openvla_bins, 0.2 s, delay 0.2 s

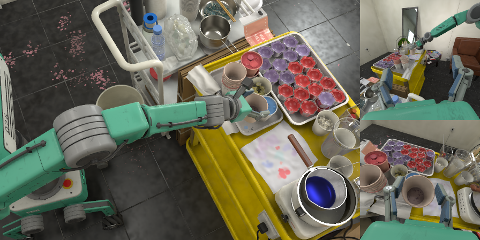R 229 -51 1050, 71 -12 69, 49 80 -36, 70. L -224 -407 1032, 72 66 -22, -66 55 -50, 116. Camera 1116, 2 -43 -90

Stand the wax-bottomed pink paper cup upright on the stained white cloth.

141 155 136 128 132 135 145 128 128 128 128 128 128 255
